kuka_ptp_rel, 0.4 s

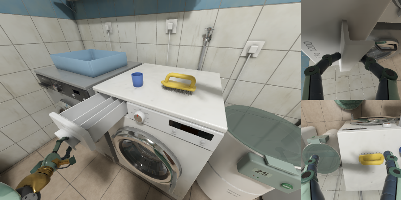R joints 110 19 -86 97 107 -97 -10, 356 11 1148, 0 0 -100, 0 100 0, 83, tips 0 -50 96, 0 49 97. L joints -20 52 -56 80 -69 -81 155, 164 401 755, 80 57 -21, -17 -13 -98, 24, tips 0 17 96, 0 -18 96. Torso joints 438. Camera 110 42 1085, 74 38 -56, 46 -89 0

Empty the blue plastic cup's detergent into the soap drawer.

R: PTP_REL {A1 -0.07, A2 0.04, A3 -0.04, A4 -0.22, A5 -0.06, A6 -0.03, A7 -0.23}
L: PTP_REL {A1 -0.31, A2 0.03, A3 -0.02, A4 0.01, A5 -0.15, A6 -0.17, A7 0.18}
L: GRIP(49.3)
L: SET_thumb({thumb_x 0.0, thumb_y 12.3, thumb_z 0.2})
L: SET_index({index_x 0.0, index_y -10.4, index_z 0.4})
